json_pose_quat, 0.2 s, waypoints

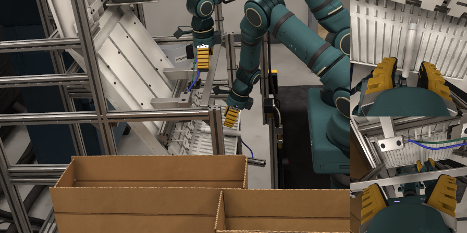R 510 -59 1098, 0 0 -100, 0 -100 0, 87. L 462 -151 826, 41 2 -91, 4 -100 0, 46. Camera 267 1509 1829, 20 -84 -50, -98 -16 -12
{"right": {"position": [0.510, -0.059, 1.098], "rotation": [0.000, -1.000, 0.000, 0.000], "gripper": 0.087}, "left": {"position": [0.462, -0.151, 0.826], "rotation": [0.005, -0.978, -0.019, -0.210], "gripper": 0.046}}

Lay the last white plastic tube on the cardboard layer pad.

{"left": {"position": [0.466, -0.152, 0.825], "rotation": [0.002, -0.977, -0.019, -0.212], "gripper": 0.045}}
